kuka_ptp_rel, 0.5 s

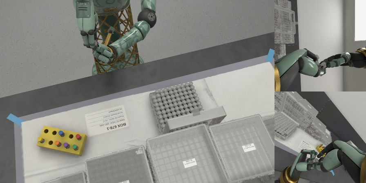R joints 145 5 58 52 -64 -87 54, 470 -90 197, -1 0 -100, 95 -31 -1, 8, tips 12 25 105, 13 54 105, 5 36 62. L joints 62 -12 112 55 -101 59 72, 482 -105 193, 4 -56 83, -88 -41 -23, 0, tips 14 -36 102, 15 -35 56, 5 -34 51. Torso joints 574. Camera 891 -72 705, -43 10 -90, 26 97 -2

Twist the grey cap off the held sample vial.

R: PTP_REL {A1 -0.45, A2 0.76, A3 0.68, A4 1.37, A5 -1.06, A6 0.37, A7 0.88}
R: GRIP(7.6)
L: PTP_REL {A1 0.08, A2 0.01, A3 0.09, A4 0.09, A5 0.08, A6 -0.12, A7 -0.10}
SET_torso({t1 -0.9})
